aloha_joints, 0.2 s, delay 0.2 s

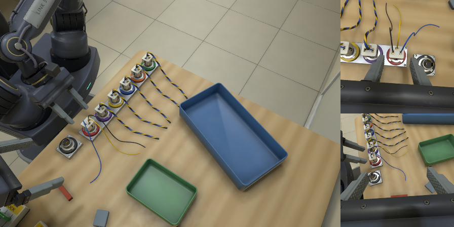R joints 19 5 -16 77 32 97 81, 405 -356 204, 29 69 -66, 91 -41 -2, 110. L joints -42 40 39 98 -67 72 93, 339 -171 83, 59 -12 -80, -20 -98 0, 47. Torso joints 285. Camera 731 -457 741, -19 49 -85, 93 36 0
[-0.730, 0.691, 0.688, 1.705, -1.177, 1.255, 1.623, 0.43, 0.332, 0.081, -0.284, 1.343, 0.565, 1.699, 1.407, 1.00, 0.285]

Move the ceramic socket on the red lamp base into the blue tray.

[-0.724, 0.706, 0.676, 1.708, -1.194, 1.237, 1.629, 0.43, 0.332, 0.081, -0.284, 1.343, 0.565, 1.699, 1.407, 1.00, 0.285]
